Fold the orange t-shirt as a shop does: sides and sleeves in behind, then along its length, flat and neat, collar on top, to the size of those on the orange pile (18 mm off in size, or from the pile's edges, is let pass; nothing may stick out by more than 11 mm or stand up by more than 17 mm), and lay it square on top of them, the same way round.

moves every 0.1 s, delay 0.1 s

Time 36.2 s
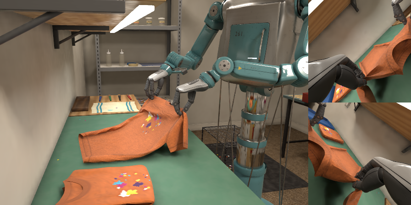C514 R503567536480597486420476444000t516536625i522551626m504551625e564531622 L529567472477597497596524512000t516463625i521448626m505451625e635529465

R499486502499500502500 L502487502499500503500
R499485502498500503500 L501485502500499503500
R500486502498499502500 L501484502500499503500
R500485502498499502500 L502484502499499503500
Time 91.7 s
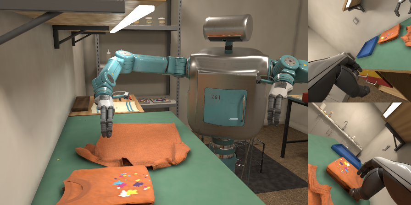C514 R466576439505591460512459409046t515517624i521577625m504577625e469528548 L601566439487597477546526585046t515484624i521423625m504422625e690539470

hold
hold
hold
R503499498499500500500
R511495494496499499500
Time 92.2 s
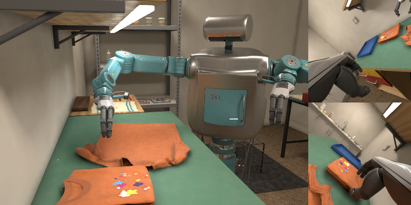C514 R466576439505591460512459409046t515517624i521577625m504577625e469528549 L601566439487597478547526585046t515484624i521423625m504422625e692539471

R522490488491498498500
R532484482487497497500
R539479479484497496500
R544473479481499494500
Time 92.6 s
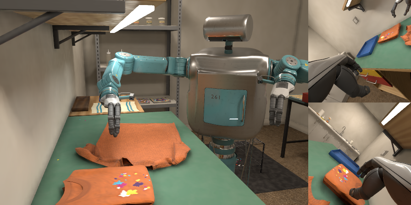C514 R475572433509586450513449415046t515517624i521577625m504577625e469529548 L601566439488597478547526585046t515484624i521423625m504422625e692539471

R545469481480502493500e502513494
R544467485481505492500e503515493
R538469491484509491500e503519493
R533472498488512491500e503522494
